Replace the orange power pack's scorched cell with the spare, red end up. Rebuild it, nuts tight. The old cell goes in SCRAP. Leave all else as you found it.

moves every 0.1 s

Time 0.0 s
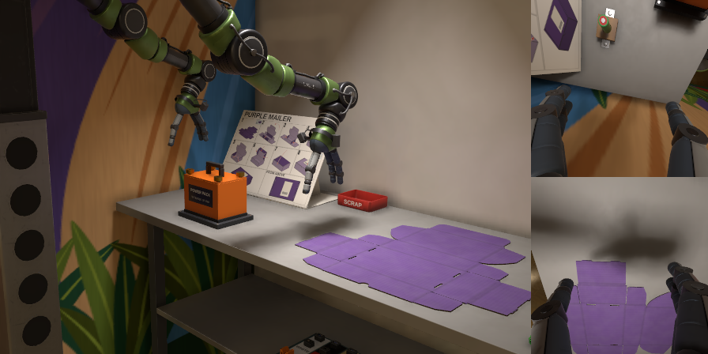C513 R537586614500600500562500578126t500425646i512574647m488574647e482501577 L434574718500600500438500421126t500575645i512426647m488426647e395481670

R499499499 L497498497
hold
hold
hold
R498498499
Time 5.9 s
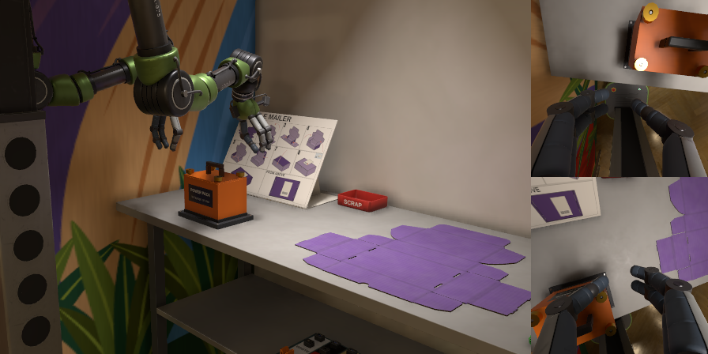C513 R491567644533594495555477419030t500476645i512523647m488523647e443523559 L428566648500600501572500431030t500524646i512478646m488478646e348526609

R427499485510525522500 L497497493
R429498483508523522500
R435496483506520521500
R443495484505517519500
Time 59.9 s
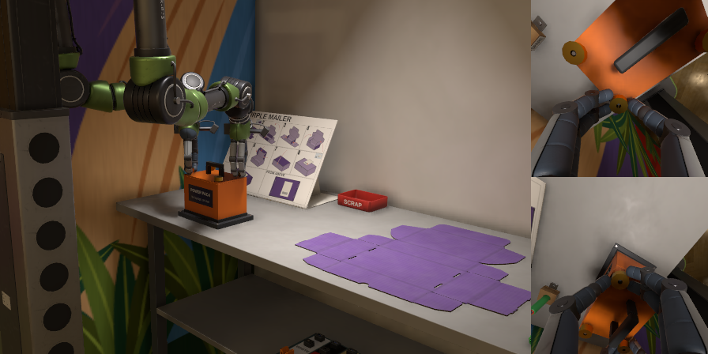C513 R481584643500600500479500402019t500481645i512517647m488517647e440526548 L444584651501600500499500400020t500519645i512483646m488483647e367526628

R499499500501493500500t500515494i500490496m500490496 L499499499499492501500t500484494i500512496m500512495
R498499499500466500500t500512495i500492497 L500499499500466501500t500480491i500515494m500516493
R498499499500448500500t500511496i500492498m500490497 L500499499500448500500t500483492i500513495m500514494
R498499499500439500500t500512496i500491497m500489496 L500498499500440500500t500485494i500511496m500514495
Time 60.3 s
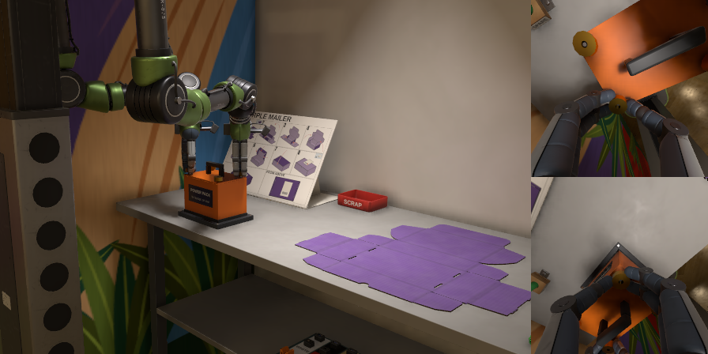C513 R481584643501600499510499401015t500484644i512515646m488515646e441526549 L444584651500600500531500405014t500516644i512486646m488484646e364526627

R498499499501436500500t500514495i500490497m500488496 L500498500500436500500t500486495i500510496
R498498500501435501500t500515494i500489496 L500499500500435500500
R498498500501434501500i500490496 L500499500500435499500t500487495m500513495
R499498500500437501500t500511496i500493497m500492497 L500499500500438499500t500490497i500507498m500510497
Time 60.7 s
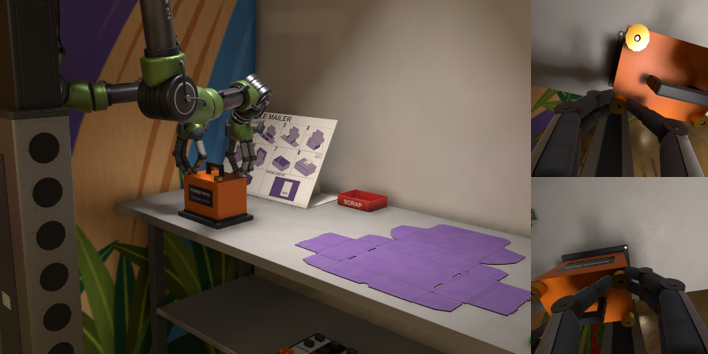C513 R481584643502600499565499424014t500484644i512515646m488515646e446525557 L444584651498600500580501440015t500517644i512486646m488484646e354526622

R499498500500453501500t500503499i500497499m500497499 L500498499500454498500t500496499i500502499m500503499
R499499500500475501500t500499500i500501500m500501500 L500498499501476498500t500501500i500499500m500499500
R499499500500507501500t500497500i500502500m500502500 L500499499501507499500t500502500i500498500m500498500
R500499500500534501500t500497500i500503500m500503500 L499500498501534500500t500503500i500497500m500497500
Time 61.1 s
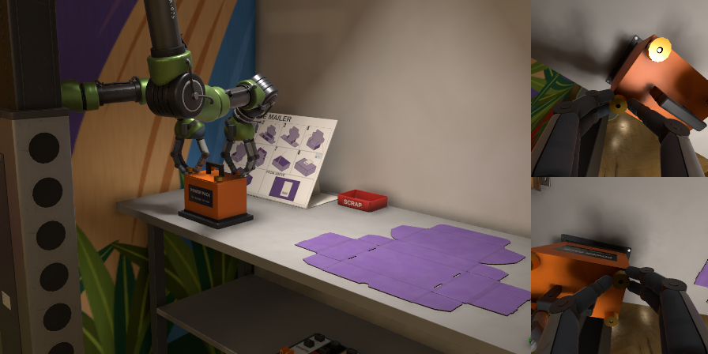C513 R481584643501600500586499448019t500481644i512517646m488518646e449525562 L444584651500600500595500468019t500519645i512484646m488482647e349525620

R500499499500553500500t500496500i500504500m500503500 L499500498500552500500t500504500i500496500m500496500
R500499499501561500500t500496501i500505501m500505500 L499499498500561499500t500505500i500494500m500495500
R500499500501564500500t500496500i500505500 L500499499499564499500t500503500
R500499500502564499500t500503501i500497501m500496501 L500498499499565499500t500497501i500504501m500505500
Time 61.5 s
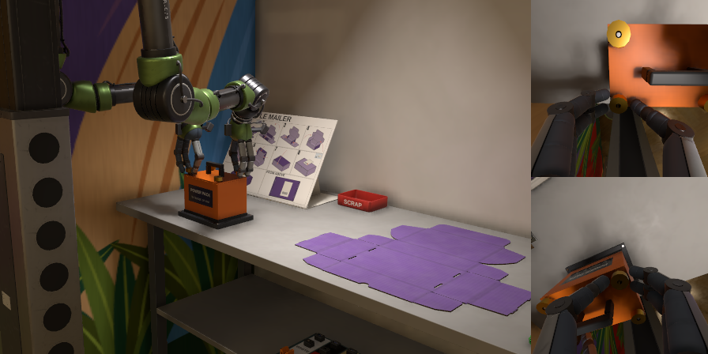C513 R481584643500600499537499407028t500477645i512522646m488522646e444526554 L444584651500600501557501418029t500523645i512478646m488477647e357526623

R499499500502564499500m500496500 L499498499499565500500t500497501i500504501m500506500
R499499500502561499500m500495500 L499498499499562500500t500496500i500504500
R499498501502545500500t500502499i500498499m500497499 L499499499499546500500t500499500m500502500
R499498501502524500500t500508497i500494498m500493498 L499499499499524500500t500493498i500506498m500505498
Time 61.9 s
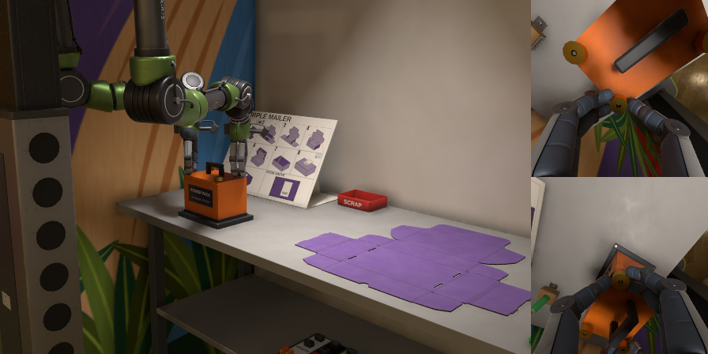C513 R481584643500600499479500402018t500481645i512517647m488517646e440526548 L444584651501600500499500400020t500520645i512483647m488483647e367526628

R499499500501493500500t500515494i500488496m500488496 L499499499499492501500t500497500i500502500m500502500
R498499499500467500500t500519492i500484494m500484494 L500499499500466501500t500494498i500505499m500506498
R498499500500448500500 L500499499500448500500t500487495i500510496m500512496
R498499500500439500500t500516493i500488495m500486495 L500500499500440500500t500483492i500514494m500515494
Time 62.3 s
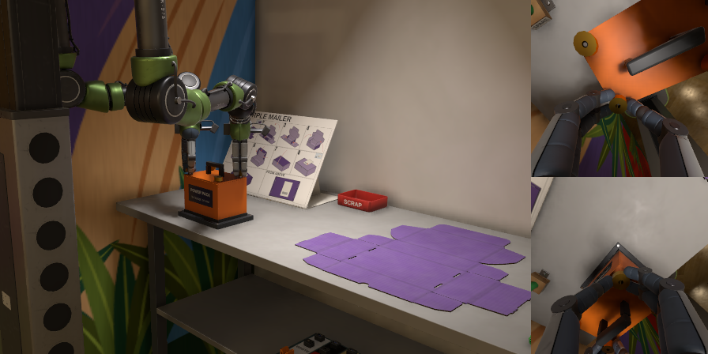C513 R481584643501600499510499401013t500484644i512514646m488514646e441526549 L444584651500600500531500405014t500517645i512486646m488485646e364526627

R498499500501436500500t500514494i500489496m500488496 L500499500500436499500t500486494i500511496m500513495
R498499500501435501500t500513495i500490496m500489496 L500499500500435499500
R498498500501435501500t500512495i500491496m500490496 L500499500500435499500t500487495
R499498500501438501500t500511496i500491497 L500498500500439499500
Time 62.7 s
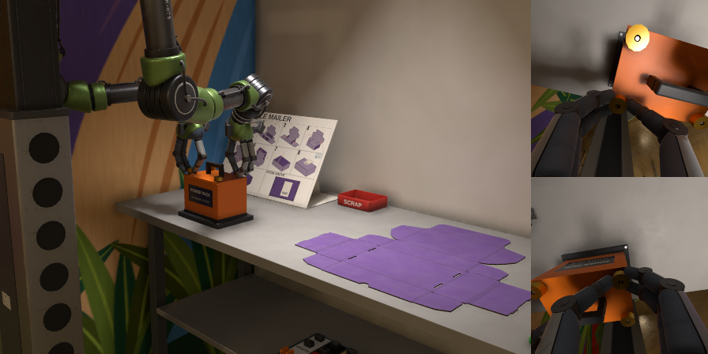C513 R481584643501600500572499430013t500484644i512515646m488515646e446525557 L444584651499600500585501448014t500516644i512486646m488485646e354526622

R499496500501454501500i500491497m500490496 L500497499500455499500
R499495500500472501500 L500495499500473499500
Rt500510496i500491497m500490496 Lt500488496i500509497m500512496
Lt500489496
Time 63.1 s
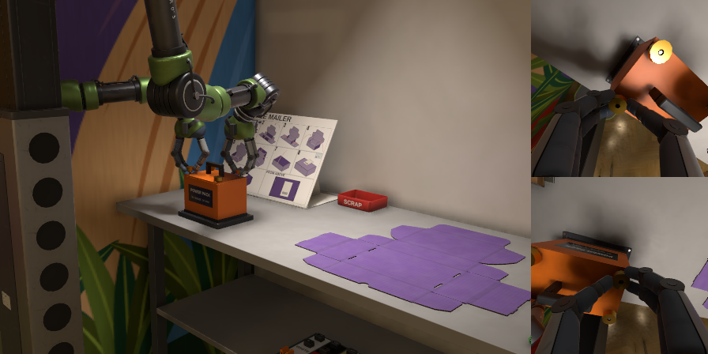C513 R481583643500600500590500457014t500484644i512515646m488515646e449524562 L445583651500600499597500477014t500516644i512485646m488485646e349525620

Lm500511496
hold
Lt500490496i500509497
Lt500490497
Lt500491497i500508497m500510496
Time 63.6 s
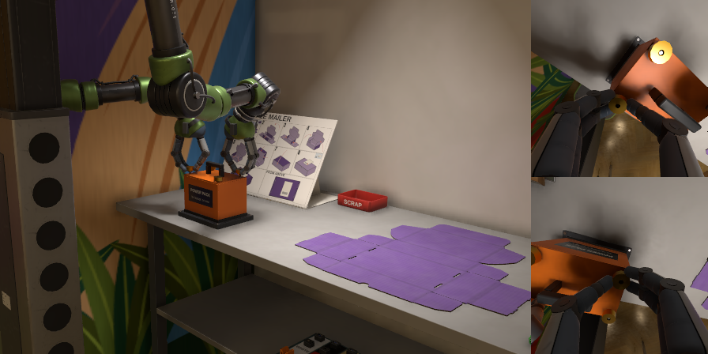C513 R481583643500600500590500457014t500484644i512515646m488515646e450524563 L445583651500600500597500477014t500516645i512485646m488485647e349525620

hold
hold
R500486499500502500500 L499485499t500492497i500507498m500509497
R503476499500504500500 L496473500500502499500
R519481497500511500500 L479473503500507499500
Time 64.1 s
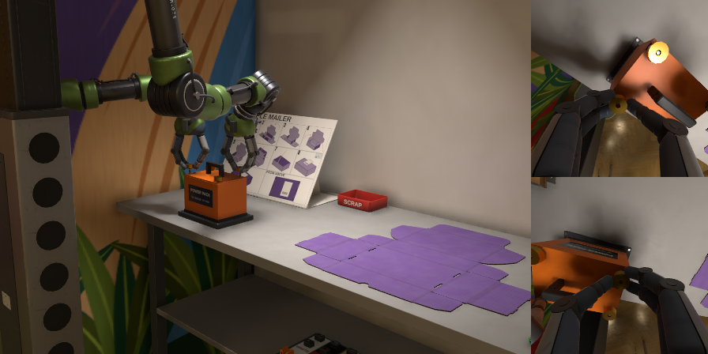C513 R481580643500600500590500456014t500484644i512515646m488515646e450524563 L445580651500600500597500477014t500517645i512485646m488485646e348525620

R538496495500519500500 L460485507500514500500
R552514494500525500500 L449508509500519500500
R558525493501528499500 L450530508500521500500i500506498
R560532493501529499500 L461550506500522500500m500508497
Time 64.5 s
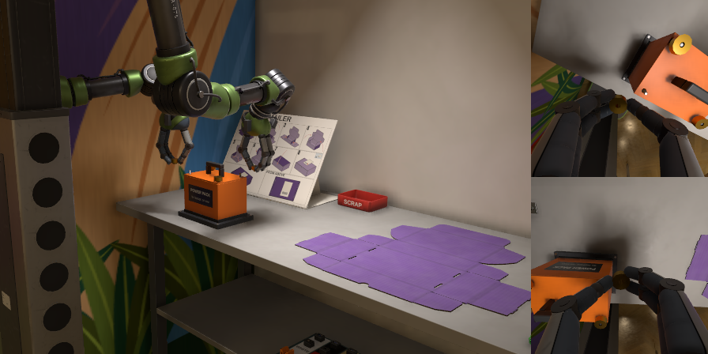C513 R494581642500600500578500437014t500484644i512515646m488515646e453524564 L431580654500600500592500461014t500517645i512486646m488485646e343523613

R560535492500529499500 L473562503500522500500t500492498
R560535493500529499500 L484568502500522500500
R560536493500529499500 L491569500500521500500
R560535493500529499500 L496563500500519500500t500493497
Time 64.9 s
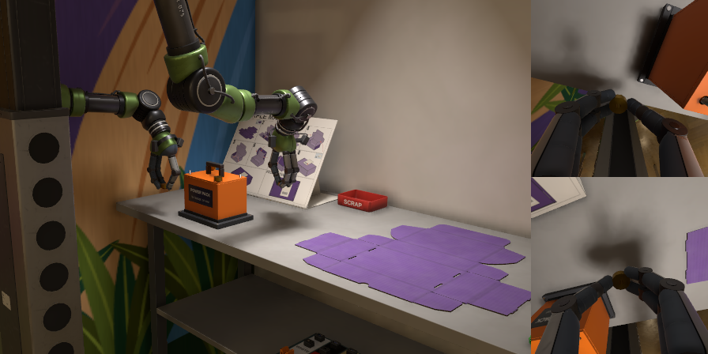C513 R513593640500600500554500416014t500484644i512515646m488515646e461522567 L425600655500600499580500440015t500517645i512486646m488485646e346523612

R560536493500529499500 L497553499500516500500t500494498i500505498m500506498
R557536493500528499500 L498539499t500495498i500504498
R553536493501527499500 L499527499t500496499i500503499m500504499
R542536494501524499500 L499516499501502500500t500499500i500501500m500502500
